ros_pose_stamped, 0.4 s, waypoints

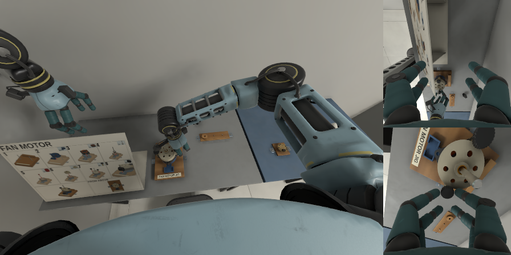R 369 13 910, 4 -8 -100, 88 47 0, 26, tips 19 -20 130, 19 22 131, -19 15 129, -19 -16 129. L 420 312 1115, 0 0 -100, 100 -3 0, 77, tips 18 47 131, 19 -47 131, -19 -47 131, -19 46 131. Base. Head -8 57. Camera 123 -8 1450, 53 -8 -84, -14 -99 0
right_pose: {position: {x: 0.3688, y: 0.0133, z: 0.9099}, orientation: {x: 0.512, y: 0.858, z: -0.023, w: 0.037}}
right_gripper: {position: 0.0257}
right_thumb: {thumb_x: 0.0187, thumb_y: -0.0203, thumb_z: 0.1305}
right_index: {index_x: 0.0186, index_y: 0.0216, index_z: 0.1311}
right_middle: {middle_x: -0.0186, middle_y: 0.0153, middle_z: 0.1291}
right_ring: {ring_x: -0.0186, ring_y: -0.0160, ring_z: 0.1294}
left_pose: {position: {x: 0.4199, y: 0.3124, z: 1.1145}, orientation: {x: 0.717, y: 0.697, z: -0.001, w: 0.000}}
left_gripper: {position: 0.0771}
left_thumb: {thumb_x: 0.0182, thumb_y: 0.0467, thumb_z: 0.1308}
left_index: {index_x: 0.0186, index_y: -0.0466, index_z: 0.1312}
left_middle: {middle_x: -0.0186, middle_y: -0.0465, middle_z: 0.1312}
left_ring: {ring_x: -0.0186, ring_y: 0.0460, ring_z: 0.1313}
base: {forward: 0.0000, left: 0.0000, turn_left: 0.000}
head: {pan: -0.139, tilt: 0.998}

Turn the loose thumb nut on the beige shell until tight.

right_pose: {position: {x: 0.3699, y: 0.0128, z: 0.9096}, orientation: {x: 0.491, y: 0.870, z: -0.019, w: 0.038}}
right_gripper: {position: 0.0059}
right_thumb: {thumb_x: 0.0188, thumb_y: -0.0143, thumb_z: 0.1295}
right_index: {index_x: 0.0186, index_y: 0.0120, index_z: 0.1285}
right_middle: {middle_x: -0.0186, middle_y: 0.0112, middle_z: 0.1284}
right_ring: {ring_x: -0.0186, ring_y: -0.0113, ring_z: 0.1287}
left_pose: {position: {x: 0.4198, y: 0.3122, z: 1.1147}, orientation: {x: 0.717, y: 0.697, z: 0.000, w: 0.000}}
left_gripper: {position: 0.0770}
left_thumb: {thumb_x: 0.0182, thumb_y: 0.0465, thumb_z: 0.1308}
left_index: {index_x: 0.0186, index_y: -0.0463, index_z: 0.1312}
left_middle: {middle_x: -0.0186, middle_y: -0.0462, middle_z: 0.1312}
left_ring: {ring_x: -0.0186, ring_y: 0.0460, ring_z: 0.1312}
base: {forward: 0.0001, left: 0.0001, turn_left: 0.000}
